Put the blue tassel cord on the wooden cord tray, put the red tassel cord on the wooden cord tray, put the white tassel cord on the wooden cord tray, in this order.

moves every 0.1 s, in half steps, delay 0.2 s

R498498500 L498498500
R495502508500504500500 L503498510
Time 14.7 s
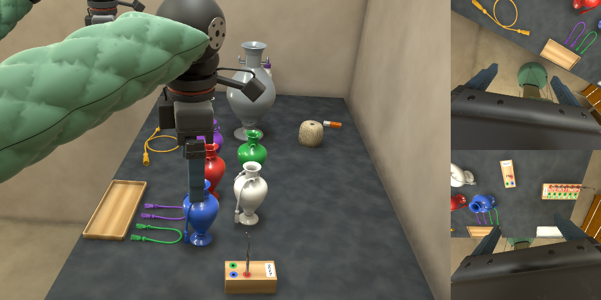C531 R491588378500600500517500401110e412552279 L429589502500600500517500401110e342554592

R494510524500510500460 L512498525
R491522544500518500460 L525498548
R488532561500526498460 L536498568e503518508
R487538571500532498472 L543498579e501518508
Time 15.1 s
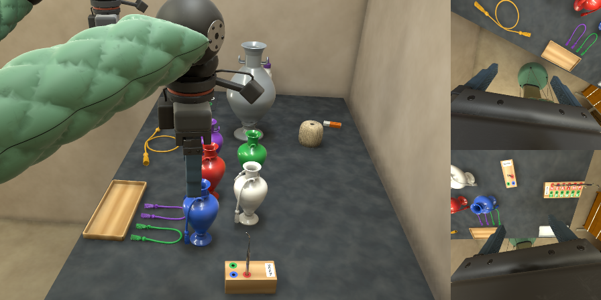C531 R490591382500600500510500400070e414552282 L432589507500600500517500401110e342556593

R485538571500532500500e531488552 L543496579e506518506
R486540569500532500500e531490554 L543496579e508520507
R485540571502534500500e532490556 L545496579e510516505
R485540571502534500500e532494558 L540498569e512512501
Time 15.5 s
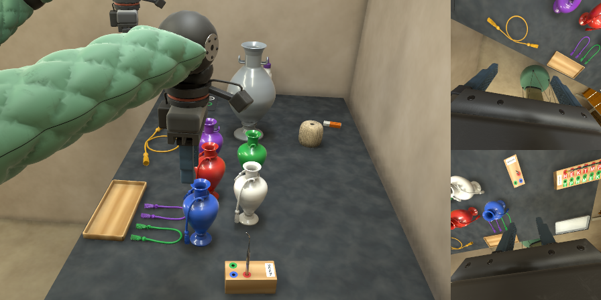C531 R488600397500600499487499401042e419549291 L441589524500600499517499401110e340560595

R488538569502532500500e532496560 L529496552
R486538569500532500500e532496562 L516496529
R486538569500532498500e532496564 L505494510
R486538569500532498500e532498566
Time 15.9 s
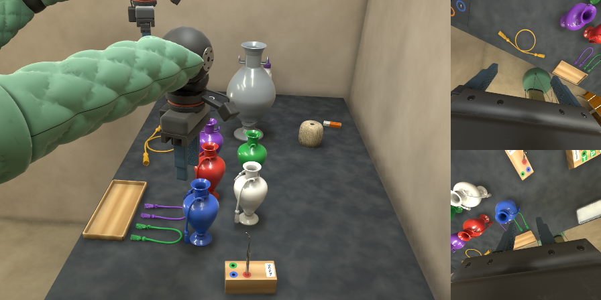C531 R485609413500600500463499407042e424546302 L448589536500600499517499401110e341562596

R488538567502532500500e532500568 L498496496
R487540571502532500500e531500572
R488540569502532500500e529502572
R488534561500528500500
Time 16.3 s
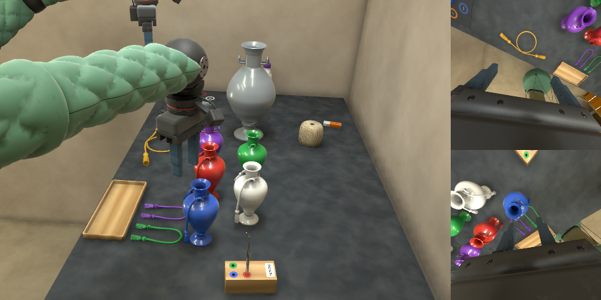C531 R483617428500600500443500418042e429544314 L448589536500600500517500401110e341561596

R491524546500522500500
R492514528502514498500
hold
hold
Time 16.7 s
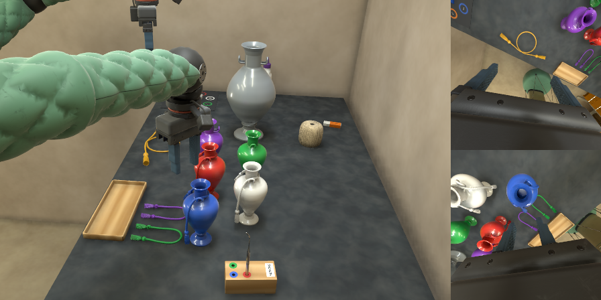C531 R482623438500600499430499428042e431544323 L448589536500600500517500401110e341561596

R498496498500500500500
hold
hold
hold
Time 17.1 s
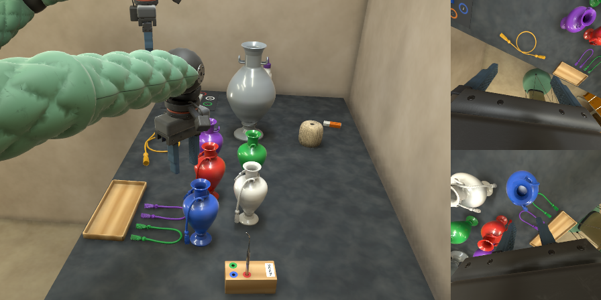C531 R481623439500600500430500429042e432543324 L448589536500600500517500401110e341561596

R496496494 L496494496
hold
hold
hold
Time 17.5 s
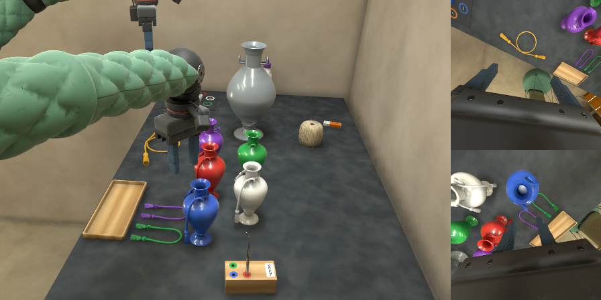C531 R481623438500600500430500429042e431543324 L448589536500600500517500401110e341561596

L498496498
R498510498
R498526496500498500500
R498546494500496500500e519526511
R498556494500496500500e521528511
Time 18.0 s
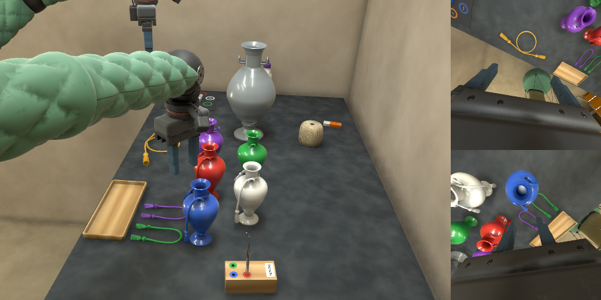C531 R481626438500600500430500429042e432545323 L448588536500600500517500401110e341561596

R498556494e521530511
R498546494502498500500e519528509
R498540494
R500530496
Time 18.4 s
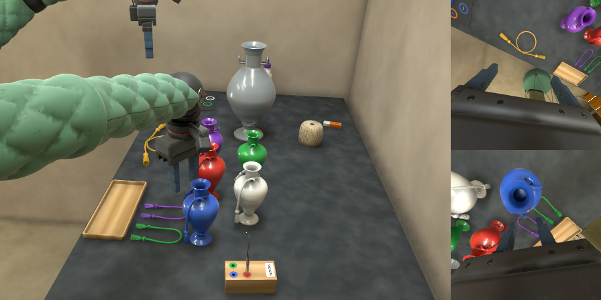C531 R481636437500600500431500427042e434548324 L448589536500600500517500401110e341561596

R500522496
R500514496
R498508498
R498502498
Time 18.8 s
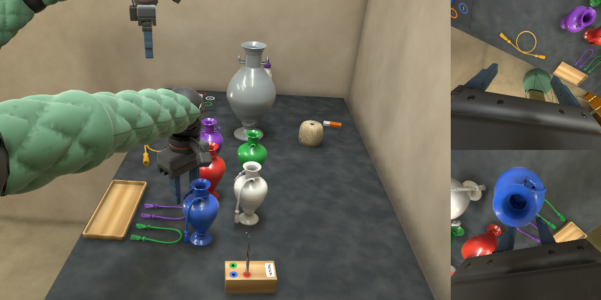C531 R481643437500600500432500427042e436551323 L448588536500600500517500401110e341561596

hold
R498496498500500500460
R498496498500500500460
R498496498500500500464
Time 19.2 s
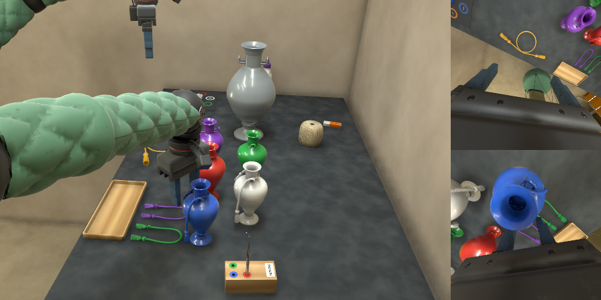C531 R481644437500600500432500427036e436552323 L448588536500600500517500401110e341561596

hold
hold
hold
hold
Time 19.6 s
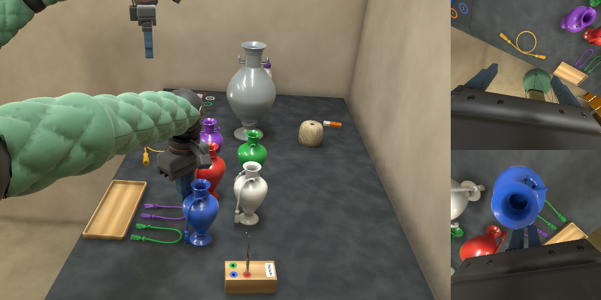C531 R481644437500600500432500427009e436551323 L448589536500600500517500401110e341561596

hold
hold
R502490500
R506480500
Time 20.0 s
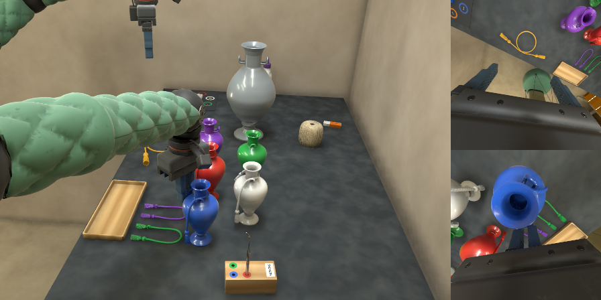C531 R481643437500600500432500427009e436551323 L448588536500600500517500401110e341561596

R510470503
R516462501
R522456499
R526448496e501494518
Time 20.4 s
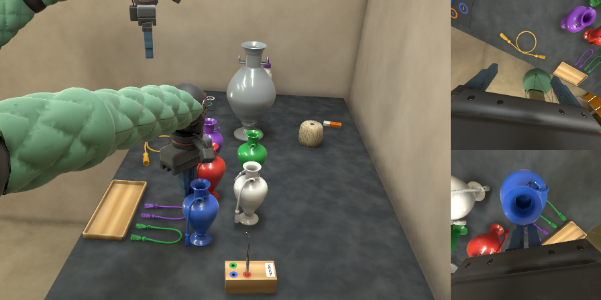C531 R483639437500600500432500427009e436551324 L448589536500600500517500401110e341561596

R529442490e497490514
R529438482
R524440467
R517446459
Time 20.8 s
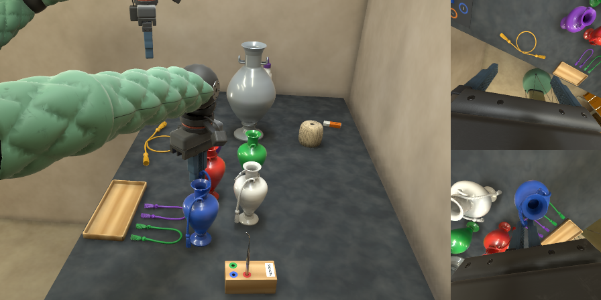C531 R489629436500600500432500427009e435548325 L448589536500600500517500401110e341561596

R505448452
R491448449e484488471
R475450448
R461452451
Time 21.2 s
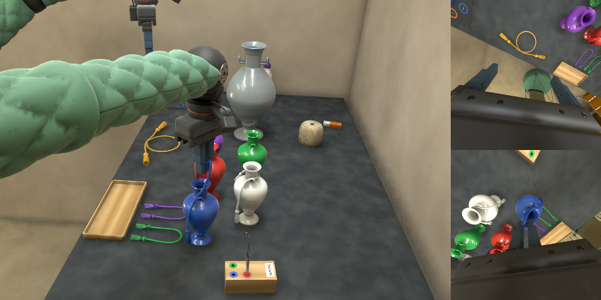C531 R492617427500600500432500427009e430545316 L448589536500600500517500401110e341561596

R450454463
R443458478
R438464502e484480499
R435470520498502500500e487476513
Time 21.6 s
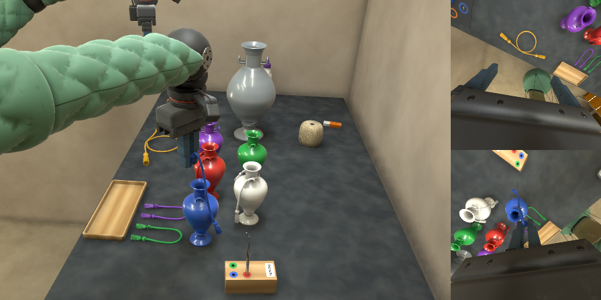C531 R484609420500600500432501427009e425542309 L448588536500600500517500401110e340561596

R433478538e496478528
R435486552500504500500e504480538
R438496566e511482555
R441506576502506500500e516484567
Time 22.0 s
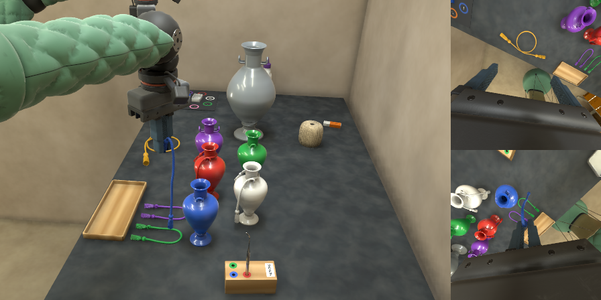C531 R471604425501600499431500428009e420536309 L448588536500600500517500401110e340562596

R442512584502508500500e519486577
R444514589500508500500e521486585
R444518591500508500500e520490591
R444518593502508500500e518490593
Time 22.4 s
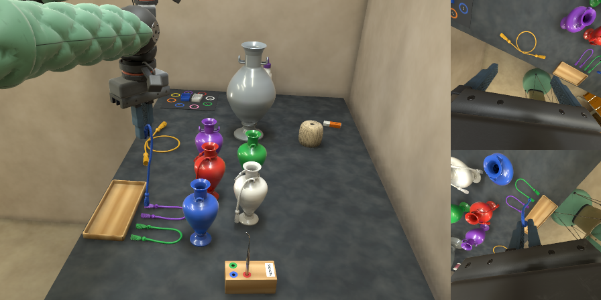C531 R458606444501600499427500432009e422530324 L448589536500600500517500401110e341561596

R446518591502508500500e514494593
R446516589502508500500e512494597
R451516581502508500500e510498591
R457512571502506500500e509500581
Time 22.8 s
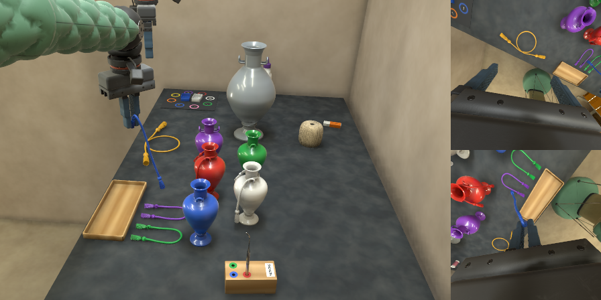C531 R447610464500600499423500436009e423526343 L448589536500600500517500401110e341561596

R464510560500504500500e507504571
R469508548500504500500e506506561
R476506535e507508547
R484502523502502500500e508508535
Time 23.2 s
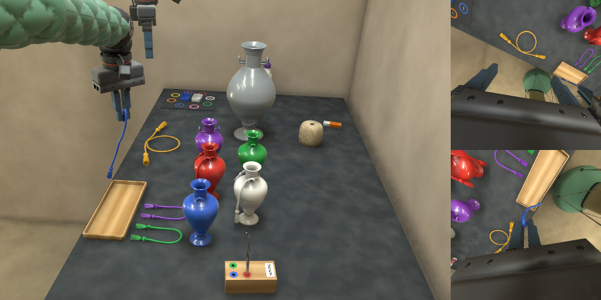C531 R439613478500600499421500439009e423525356 L448589536500600500517500401110e341561596

R491500511
hold
hold
hold
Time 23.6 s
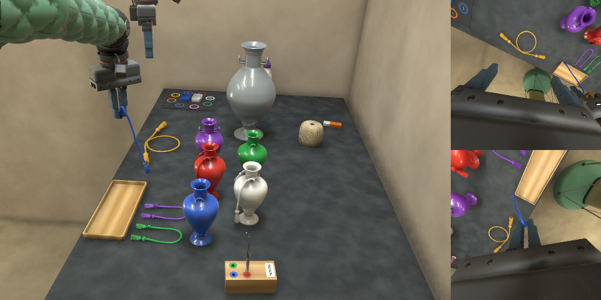C531 R437614481500600500420500440009e423525359 L448588536500600500517500401110e341561596

hold
hold
hold
hold
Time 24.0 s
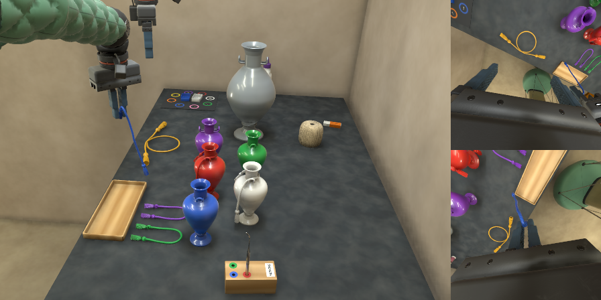C531 R437614481500600500420500440009e423525359 L448588536500600500517500401110e341561596

hold
R497508484
R494524468
R491540449
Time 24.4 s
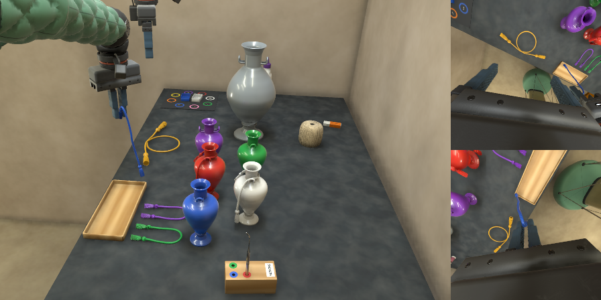C531 R437615480500600500420500440009e423525359 L448589536500600500517500401110e341561596

R490552437e514518465
R490558431e515520461
R490560433e514522463
R490562435e518526467
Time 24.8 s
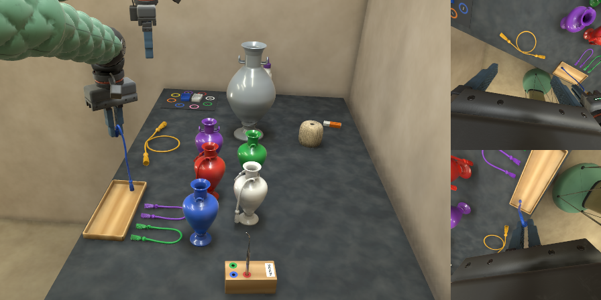C531 R436624471500600500420500440009e424526352 L448588536500600500517500401110e341561596

R492560439e518526471
R493562445e520526477
R495562450e519528481
R493564449e519530481
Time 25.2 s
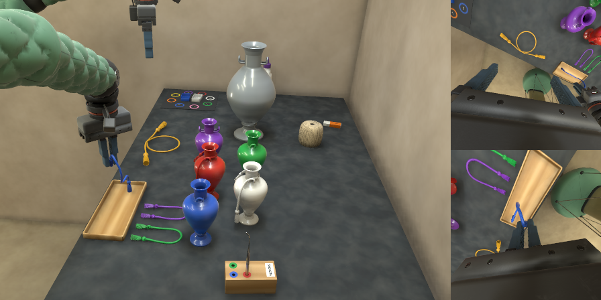C531 R434638457500600500420500440009e426530342 L448588536500600500517500401110e341561596

R493564449e519532481
R495562450500502500500e519530483
R495562450e519530485
R495550460
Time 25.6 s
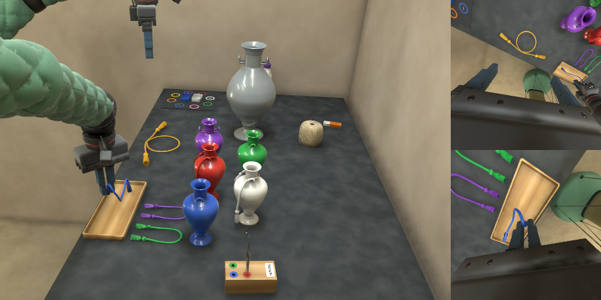C531 R433653446500600500420500440009e429535336 L448588536500600500517500401110e341561596

R496538470
R497516484
hold
hold
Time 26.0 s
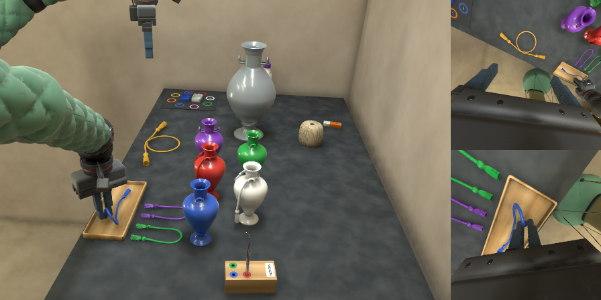C531 R433661440500600500420500440009e430538334 L448588536500600500517500401110e341561596

hold
R498498498500500500518
hold
hold
hold
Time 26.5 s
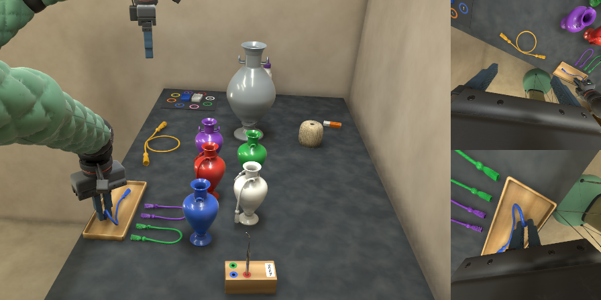C531 R433661440500600500420500440025e430538333 L448588536500600500517500401110e341561596

hold
hold
hold
R504480500
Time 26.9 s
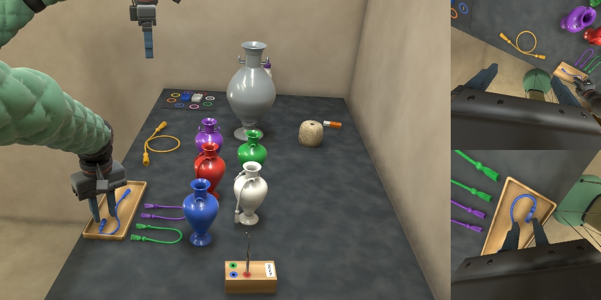C531 R433661440500600500420500440027e430538333 L448588536500600500517500401110e341561596

R510458507500498500515
R523438518500496500500e494492500
R536428526500496500500e497494508
R557426542500494500500e507502520
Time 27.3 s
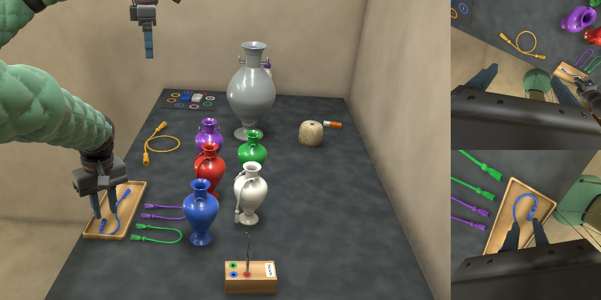C531 R434657441500600500420500440027e430537332 L448589536500600500517500401110e341561596

R569434551500492500500e516512533
R575440555500492500500e519516541
R577438555500492500500e519516545
R579436555502490498500e519516551
